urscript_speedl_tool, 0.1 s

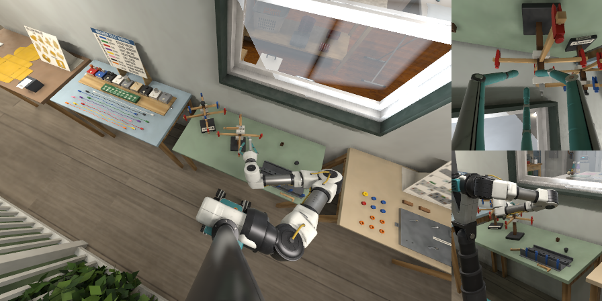R 148 923 443, 4 51 86, -84 -44 30, 44, tips 0 -28 200, 25 14 199, -25 14 200. Base. Camera 1179, 0 92 38, 100 0 0

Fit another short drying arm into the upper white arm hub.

speedl(in_tool([0.111, -0.072, 0.006, 0.16, 0.62, -1.33]), a=5)
rq_move(190)
set_thumb([0.000, 0.000, 0.000])
set_index([0.000, 0.000, 0.000])
set_middle([0.000, 0.000, 0.000])
set_base([0.000, 0.000, 0.00])
